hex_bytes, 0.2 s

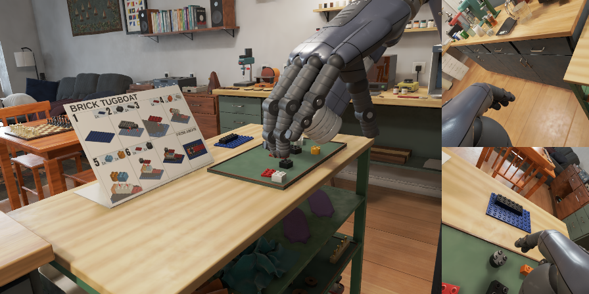R 190 311 1227, 0 100 1, -59 -1 81, 96, tips 15 -12 123, 24 106 124, 6 106 125, -10 40 66, -21 39 60. L 106 100 362, 0 100 0, 97 0 26, 96, tips 15 12 123, 21 -106 124, 4 -106 125, -13 -107 122, -28 -104 102. Base. Camera 396, -2 29 96, 100 6 0

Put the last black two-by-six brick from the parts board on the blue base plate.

7A16A28548057FA8420008008008008008008008008008008008008008008008007FB801801803807800000800800800800800800800800800800800800800800800800800800
